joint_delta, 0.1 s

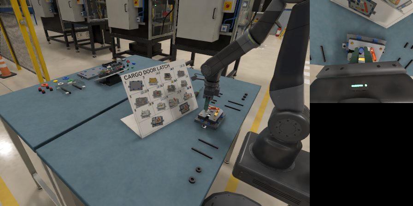R joints 3 23 114 0 42 -17, 386 -84 80, 0 0 -100, 24 -97 0, 16. Torso joints 487. Base. Camera 174 696 553, 49 -71 -52, -82 -58 2

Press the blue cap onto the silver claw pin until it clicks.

R503500507500493498484 B500500500
